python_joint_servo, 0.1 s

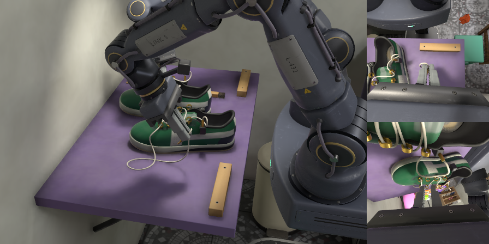R joints -11 46 -2 78 22 78 -97, 468 -18 125, -40 57 -72, -92 -29 27, 13. L joints -13 32 -7 95 -5 85 10, 376 158 124, -50 -9 -86, 2 99 -12, 5. Torso joints 473. Base. Camera 210 913 645, 18 -82 -54, -98 -22 0
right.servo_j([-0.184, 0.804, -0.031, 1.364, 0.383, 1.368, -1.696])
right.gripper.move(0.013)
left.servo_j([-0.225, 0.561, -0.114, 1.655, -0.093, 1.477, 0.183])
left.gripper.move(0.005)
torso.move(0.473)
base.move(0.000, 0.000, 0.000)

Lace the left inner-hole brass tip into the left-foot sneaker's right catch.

left.servo_j([-0.250, 0.541, -0.052, 1.630, -0.221, 1.401, -0.029])
left.gripper.move(0.000)
